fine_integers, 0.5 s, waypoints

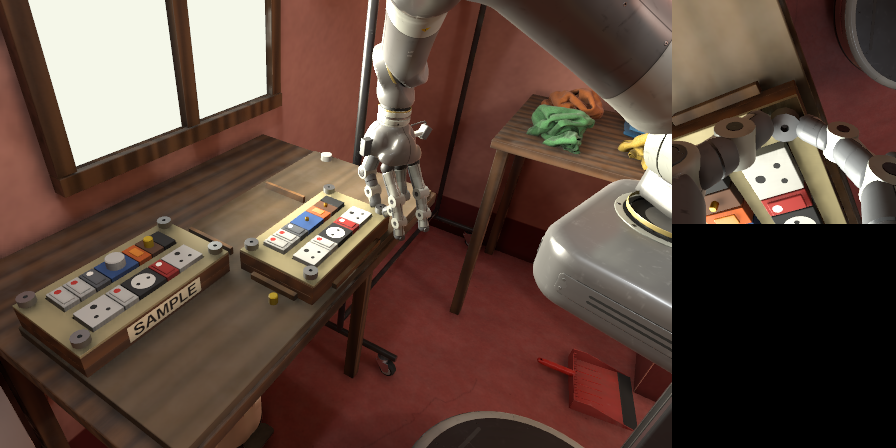R 509 51 88, 0 0 -100, -99 14 0, 16, tips 0 -20 175, 30 95 176, 0 19 177, -30 94 176. Camera 4 662 566, 59 -57 -57, -66 -75 7
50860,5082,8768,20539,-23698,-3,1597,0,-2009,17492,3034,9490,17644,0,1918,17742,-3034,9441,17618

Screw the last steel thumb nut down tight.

50857,5096,8954,20452,-23802,-2,2239,0,-2395,17489,3034,9480,17653,0,2268,17777,-3034,9430,17627
